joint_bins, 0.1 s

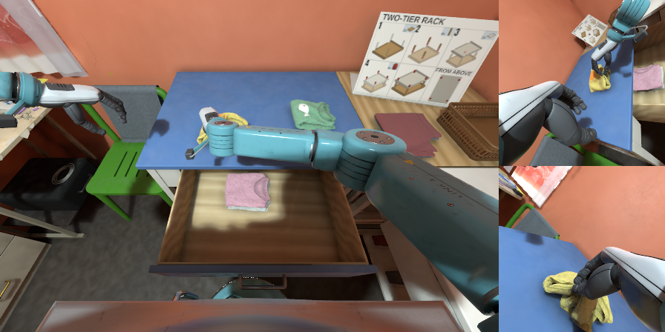R joints 79 0 -90 77 8 -60 78, 614 129 851, 40 14 -91, 85 30 42, 0, tips 15 40 124, 20 54 125, 5 55 125. L joints 63 73 -44 94 103 -61 -33, 541 369 944, 10 -10 -99, -70 70 -14, 42, tips 15 -18 124, 21 -75 126, 4 -76 125. Torso joints 232. Base. Head 0 55. Camera 172 0 1275, 57 0 -82, 0 -100 0

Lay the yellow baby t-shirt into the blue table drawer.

122 129 126 133 122 124 132 0 128 128 128 128 128 128 128 128 128 128 128 128 128 128 128 128 112 128 128 128 128 128 128 128 128 128 128 128 128 128 128 128
